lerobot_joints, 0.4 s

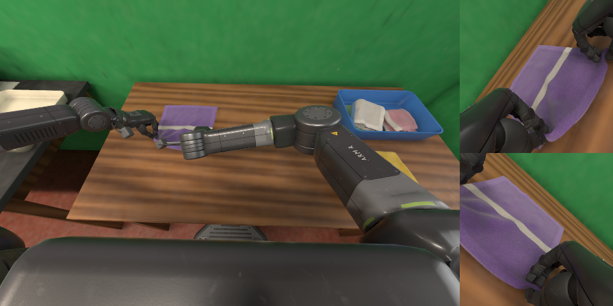R joints 72 -1 -100 92 29 -86 99, 429 122 17, 6 0 -100, 100 3 6, 7, tips 15 36 125, 24 57 126, 7 58 125, -10 40 66, -21 40 59. L joints 99 71 -121 108 78 -29 9, 455 312 53, 0 0 -100, -85 53 0, 0, tips 13 -40 125, 25 -49 125, 6 -52 126, -10 -43 56, -22 -42 51. Torso joints 294. Base. Camera 80 4 568, 50 1 -86, 2 -100 0
{"right_j1.pos": 72.4, "right_j2.pos": -1.3, "right_j3.pos": -100.3, "right_j4.pos": 91.7, "right_j5.pos": 29.4, "right_j6.pos": -86.4, "right_j7.pos": 99.0, "right_grip.pos": 7, "right_thumb_x.pos": 15.1, "right_thumb_y.pos": 35.6, "right_thumb_z.pos": 124.8, "right_index_x.pos": 23.9, "right_index_y.pos": 57.0, "right_index_z.pos": 126.3, "right_middle_x.pos": 6.5, "right_middle_y.pos": 58.2, "right_middle_z.pos": 125.5, "right_ring_x.pos": -9.8, "right_ring_y.pos": 40.3, "right_ring_z.pos": 66.3, "right_little_x.pos": -21.5, "right_little_y.pos": 39.6, "right_little_z.pos": 59.0, "left_j1.pos": 98.6, "left_j2.pos": 71.2, "left_j3.pos": -121.1, "left_j4.pos": 107.6, "left_j5.pos": 77.8, "left_j6.pos": -28.8, "left_j7.pos": 9.4, "left_grip.pos": 0, "left_thumb_x.pos": 13.4, "left_thumb_y.pos": -39.7, "left_thumb_z.pos": 125.1, "left_index_x.pos": 24.5, "left_index_y.pos": -48.6, "left_index_z.pos": 125.2, "left_middle_x.pos": 6.1, "left_middle_y.pos": -52.0, "left_middle_z.pos": 126.1, "left_ring_x.pos": -10.3, "left_ring_y.pos": -43.1, "left_ring_z.pos": 55.9, "left_little_x.pos": -22.0, "left_little_y.pos": -42.2, "left_little_z.pos": 50.6, "t1.pos": 293.9, "forward.pos": 0.0, "left.pos": 0.0, "turn_left.pos": 0.0}

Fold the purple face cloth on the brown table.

{"right_j1.pos": 72.2, "right_j2.pos": -1.3, "right_j3.pos": -100.4, "right_j4.pos": 91.5, "right_j5.pos": 29.6, "right_j6.pos": -86.2, "right_j7.pos": 98.9, "right_grip.pos": 0, "right_thumb_x.pos": 15.2, "right_thumb_y.pos": 43.2, "right_thumb_z.pos": 124.6, "right_index_x.pos": 23.7, "right_index_y.pos": 49.9, "right_index_z.pos": 125.3, "right_middle_x.pos": 6.7, "right_middle_y.pos": 49.7, "right_middle_z.pos": 124.9, "right_ring_x.pos": -9.8, "right_ring_y.pos": 40.3, "right_ring_z.pos": 66.4, "right_little_x.pos": -20.9, "right_little_y.pos": 39.5, "right_little_z.pos": 58.4, "left_j1.pos": 98.6, "left_j2.pos": 71.2, "left_j3.pos": -121.1, "left_j4.pos": 107.5, "left_j5.pos": 77.9, "left_j6.pos": -28.8, "left_j7.pos": 9.3, "left_grip.pos": 0, "left_thumb_x.pos": 19.6, "left_thumb_y.pos": -77.4, "left_thumb_z.pos": 104.8, "left_index_x.pos": 18.5, "left_index_y.pos": -31.6, "left_index_z.pos": 117.2, "left_middle_x.pos": 4.2, "left_middle_y.pos": -33.8, "left_middle_z.pos": 115.3, "left_ring_x.pos": -10.8, "left_ring_y.pos": -43.5, "left_ring_z.pos": 55.4, "left_little_x.pos": -21.3, "left_little_y.pos": -41.3, "left_little_z.pos": 51.3, "t1.pos": 293.8, "forward.pos": 0.0, "left.pos": 0.0, "turn_left.pos": 0.0}
